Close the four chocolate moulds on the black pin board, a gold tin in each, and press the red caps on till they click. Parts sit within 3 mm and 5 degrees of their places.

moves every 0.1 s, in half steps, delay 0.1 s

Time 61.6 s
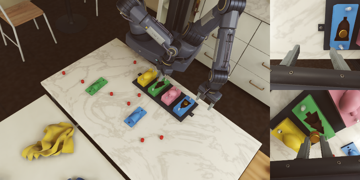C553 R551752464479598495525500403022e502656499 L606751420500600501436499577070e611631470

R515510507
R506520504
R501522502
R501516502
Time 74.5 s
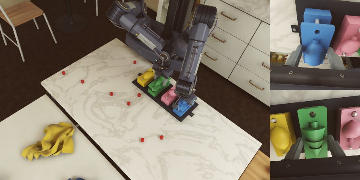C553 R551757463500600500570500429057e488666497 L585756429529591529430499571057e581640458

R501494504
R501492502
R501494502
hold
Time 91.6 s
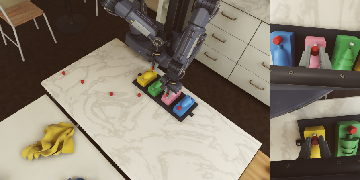C553 R543757488500600500571500429018e480656508 L560757438500600500429500571018e585631470

hold
hold
R499506504 L501506502
R499514504 L499514503499500498500
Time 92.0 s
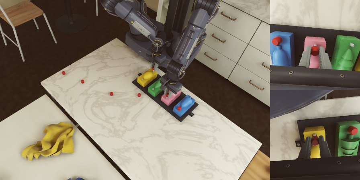C553 R543757489500600500571500429018e480656507 L560757438500600500429500571018e584631470

R499518504 L499518503
R499518503 L499516503
R501518502 L501516502
R501518502 L501518504
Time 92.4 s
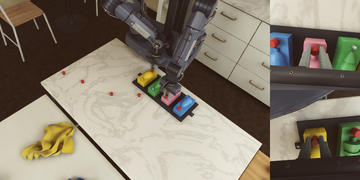C553 R543761489500600500571500429018e481658505 L560761438500600500429501571018e581633468

R499514503 L501514502
R499512503 L501512504
hold
hold
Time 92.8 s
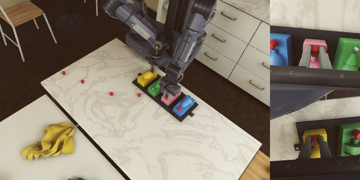C553 R543762489500600500571500429018e482658505 L560762438500600499429501571018e580634467

R498502501 L501502504
R499494503 L501494504
hold
L501492504
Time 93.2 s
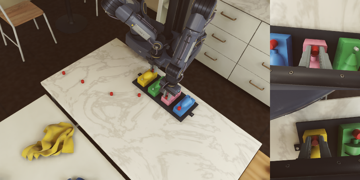C553 R543762489500600500571500429018e481658505 L560762438500600500429500571018e581634467

hold
hold
R499492503500500500514 L501492504500500500513
hold
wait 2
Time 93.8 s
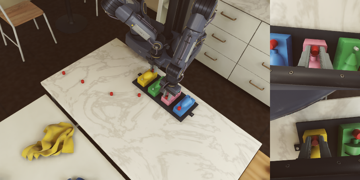C553 R543762489501600500570500429023e481658505 L560762438500600500429500571031e582633467

hold
R500500500
R500494500
R499480503
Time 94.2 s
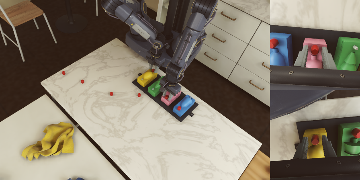C553 R543761489500600500571500429032e481658506 L560762438500600500429500571031e581633467

R487466500498502501506
R470456498498508501500
R442462493500516500500 L499492503
R413480489500524500500e437490555 L498478501
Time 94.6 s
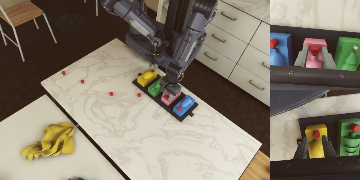C553 R539754488500600499568499426032e476653513 L560762438500600500429500571031e582633468

R388496485500530500500 L490466501500500500507
R373500484500536500500 L477456506
R366498482501536502500 L451462511e482490528
R364498481501538502500 L420478514
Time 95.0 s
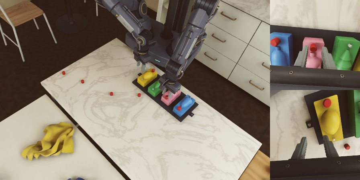C553 R515753484500600500549499413038e462652527 L557754438500600500429500571031e583630473

R365500480500536500500 L393496517
R364500481500538500500 L373500520
R366498482501538502500 L366498523
R364498481501538502500e467516539 L364498523
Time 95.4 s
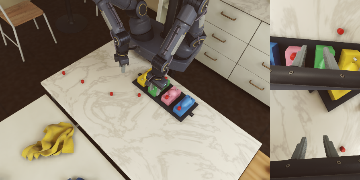C553 R487753480500600500525500403038e454652539 L534753441500600500429500571038e567633475

R367500480498536501500e468522530 L368500522500500500500
R367500479498536501500e472524523 L363500521
R372498482501536502500e477524513 L370498521
R379498482501534502500 L378498520
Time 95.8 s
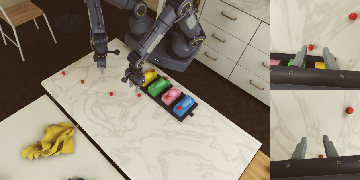C553 R460753476501600500499500400038e448657544 L506753446501600500429501571038e550641478

R394506483501530502500 L392504518
R414516486498524501500 L412516515
R437530491498518501500 L436530510
R459540493499512503500 L458542507
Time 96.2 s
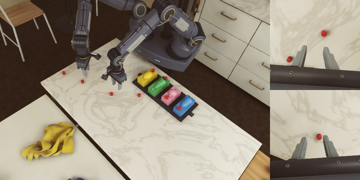C553 R438756473501600500479500402038e444663543 L484755449501600500429501571038e538651480

R479540495501506502500 L478542504
R492528496501504502500 L492530501
R500514500 L498514501
hold
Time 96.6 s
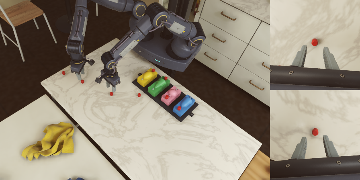C553 R434763472500600500474500403038e443667541 L479763450501600500429501571038e534656479

hold
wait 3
R504498499 L506498498
R506498498
hold
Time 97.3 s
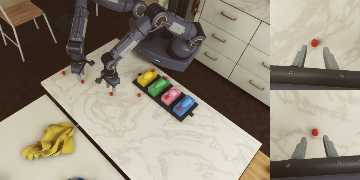C553 R434763472500600500474500403038e443667540 L480763450501600500429500571038e534656479

hold
hold
R503510501 L503512501
R504524501 L504526501
R504538501 L504540501
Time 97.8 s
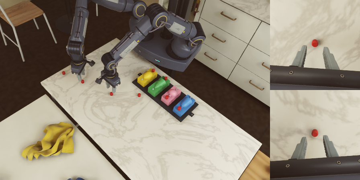C553 R434765472500600500474500403038e443669540 L480765450501600500429500571038e534658479

R504540501 L502540499
R503534501 L503536501
R503526501500500500463 L503526501499500503462
R501514502 L503514501
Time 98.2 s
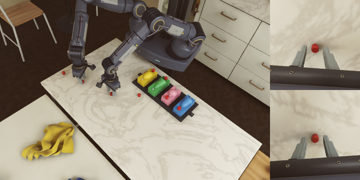C553 R434773472500600500474500403038e441673538 L480773450501600500429500571038e531662477

L502504499
R503500501 L502500499
hold
hold
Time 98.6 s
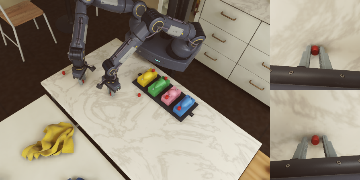C553 R434774472500600500474500403020e441673538 L480774450500600500429500571017e531662477

hold
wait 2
R506488500498498501500 L509488501
R515472501498496501500 L518472502
R536444500500492500500e509470514 L539442503
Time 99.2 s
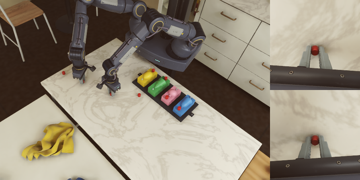C553 R435773472500600499475499403018e442671538 L481773450500600500429500571017e532660478

R561422499500486500500 L567420504
R591416499500478500500 L597414504
R615428501500472500500 L621430506
R628456501502470499500 L634460507
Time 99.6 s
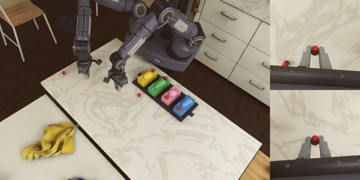C553 R448759472500600499486499401018e447660541 L495758450499600499429500571017e547643479

R633478499502468499500 L639482508
R631494498502468499500 L636496506
R633498499499468498500e526496459 L638498506
R634500501499468498500e526500455 L638500506
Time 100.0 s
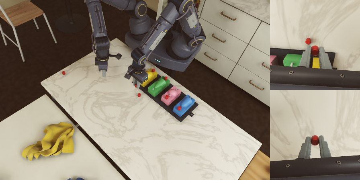C553 R475754471500600500509500400018e453656534 L523755451499600500429500571017e565633479

R630498500500468500500e532502446 L634500507
R632498500500468500500 L634500507
R628500501500470500500 L632498508
R617500501500470500500 L626498508
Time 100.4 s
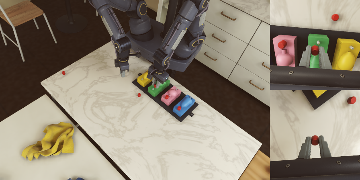C553 R502754471500600500531500405018e461656522 L551755453499600500429500571017e583627479

R603498502499474498500 L611498507
R581498501499480498500 L587500505
R562500501500486500500 L567500504
R539502501500490500500 L544502503
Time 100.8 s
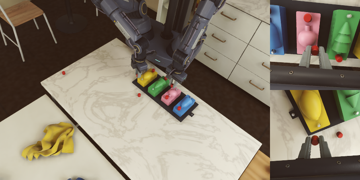C553 R522754471500600500547500412018e470657513 L572755454499600500429500571017e596626480

R520504501 L527504503
R507508502499498498500 L511506502
R503510503 L503510501
R501508504
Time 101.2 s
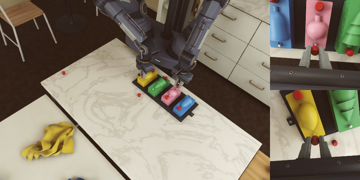C553 R526756471500600500550500413018e471658511 L577756454500600500429500571017e596626479

hold
hold
hold
hold
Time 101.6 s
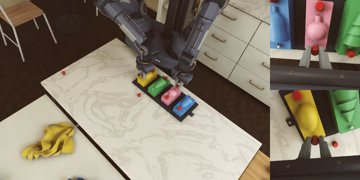C553 R526757471501600500550500413018e471658511 L577757454500600500429500571017e596626479

hold
R497500503 L497500503
hold
hold
hold
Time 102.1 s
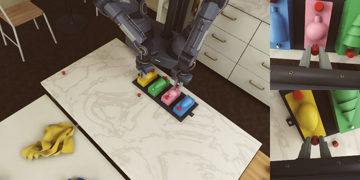C553 R526757471501600500550500413018e471658511 L576757454500600500429500571017e595626478

R499506503501500502500 L501506504
R499514503 L501512504
R499518503 L501516504
R501518502 L501518504
R501518502 L501518502
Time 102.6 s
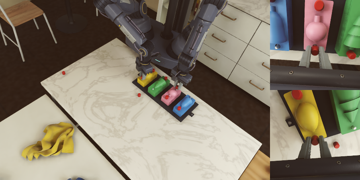C553 R525760471500600500550500413018e472660510 L576760454500600500429500571017e592628475

R501516502e497514492 L501516502
R499514503e495514493 L501514502502500499500
R499512503 L501512502
hold
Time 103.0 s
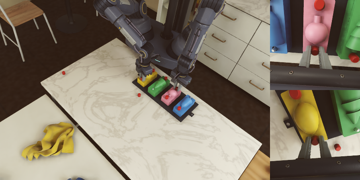C553 R526762471500600500550500413018e471661508 L576762454500600500429500571017e590629473

hold
R499502503 L501502504
R499494503 L501494504
R499492503
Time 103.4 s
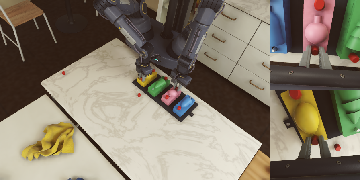C553 R526762471500600500550500413018e471662509 L576762454500600500429500571017e591629473

L501492504
hold
hold
R499492503498500501513 L501492504500500500514
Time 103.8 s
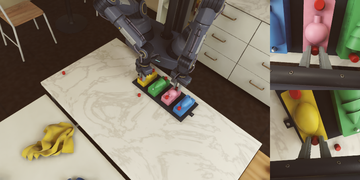C553 R526762471500600500550500413018e471661509 L576762454500600500429500571017e591629473

hold
hold
hold
hold
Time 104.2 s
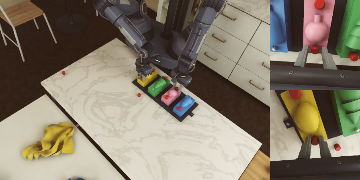C553 R525762471500600499550500413031e471661509 L577761454500600501429499571031e592628474

hold
R498494501 L500494500
R498480501 L501484502
R487466505500508500507 L494470502498500501507
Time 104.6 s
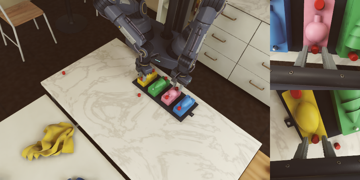C553 R525760471500600500550500413031e471660510 L577760454500600501429499571031e593628475

R469456507500520500500 L484460502e516484539
R438462511500538500500 L461464499e496490529
R407480514500556500500 L435480496e467500508
R383496518502570499500 L408494493e440508492
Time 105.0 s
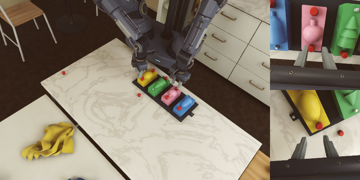C553 R513753473500600499526500404038e466654520 L569754453499600500429500571038e592625481

R371500521502578499500 L391500492
R365500521500582500500 L380500492
R365498521501584502500 L378498493
R367498520501582502500e473492561 L385498492500500500500
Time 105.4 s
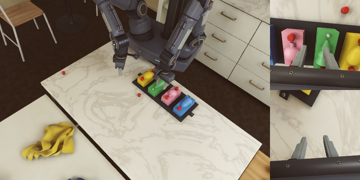C553 R486753476500600500470500405038e458650534 L546754451500600500429500571038e576629479

R367498520501582502500 L393500492
R365500521500582500500 L410506492
R369498519500580500500 L430516495
R367498520501582502500 L450530497
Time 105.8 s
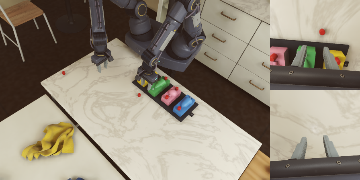C553 R459753480501600501422501437038e454650544 L526755450501600500429500571038e563634478

R367498520501582502500 L467540497
R366500518499582503500 L484536497
R366498518499582503500 L496524499
R373498520501580502500e473532503 L500512500
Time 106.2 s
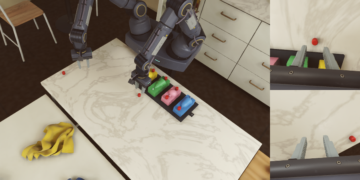C553 R430753484500600500400500492038e450653547 L521763449501600500429500571038e556639476

R385498518500572500500e473536497
R397506516500564500500e475538490
R413516512501554502500
R438530510501540502500
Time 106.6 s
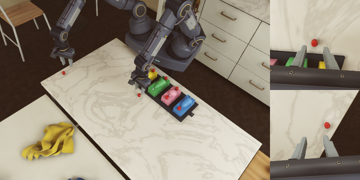C553 R408755487501600501408501538038e445660546 L521763449500600500429500571038e556639475

R462542505499526503500
R478540504499514503500
R492528501500506500500
R498512501500502500500
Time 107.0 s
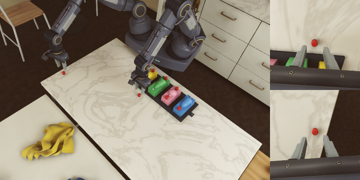C553 R402763488501600501413500550038e442666544 L521763449500600500429500571038e556639475

hold
hold
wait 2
R504498499
R506498498 L504500499
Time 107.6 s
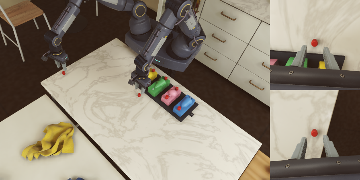C553 R402763488501600500413500550038e442666544 L521763449500600500429500571038e556639475

hold
hold
L503498501
hold
R503504501 L504506501
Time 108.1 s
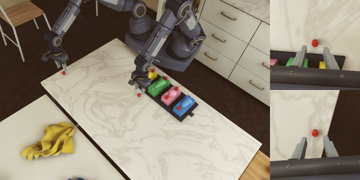C553 R402763488501600500413500550038e442666544 L521763449500600500429500571038e556639475

R503516501 L503518501
R503532503499500503500 L503532501
R503540501 L502540499
R503538501 L502540499
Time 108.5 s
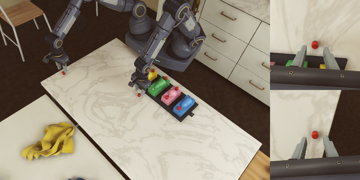C553 R402769488500600500413500550038e441669543 L521769449500600500429500571038e553642473

R502530499 L503532501
R503520501500500500462 L503520501501502502462
R503508501
R503502501 L503502501500500500500
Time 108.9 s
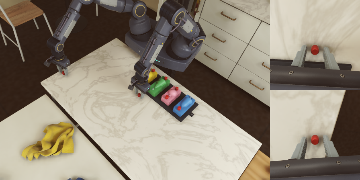C553 R402774488500600500413500550038e440672542 L521774449500600500430500571038e551646471

L503500501
hold
hold
hold
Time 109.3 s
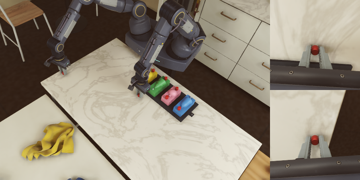C553 R402774488500600500413500550018e440672542 L521774449500600500430500571018e550646471

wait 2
R506486500 L503488501
R514468497 L503472501
R537438491500502500500 L503444501
R565416485500504500500 L504422501
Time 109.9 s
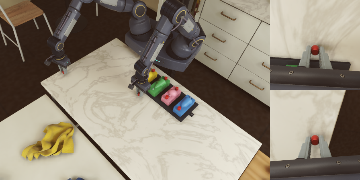C553 R405768487500600500414500550018e443667542 L521769449500600500430500571018e553642473

R596416478500506500500 L515418499
R620432472500506500500e545436501 L531432497
R633460467502506499500 L561458491
R637484466502506499500 L589482487
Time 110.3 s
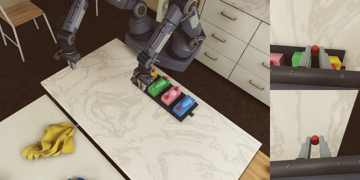C553 R428755482499600500416499554018e452653543 L528755448500600500430500571018e565634477

R637498466499508498500 L611496484
R638498465499508498500 L627500482
R639498467500508500500 L636500483
R635498467500506500500 L634498482
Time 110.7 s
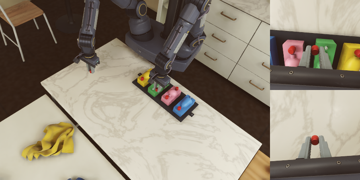C553 R456754474499600500419499559018e461647536 L552755444500600500430499571018e581629475

R633498467500506500500e541490455 L630498483
R633498467499508498500 L628500484
R633500469499508498500 L618500485
R637500468499508498500 L610498486
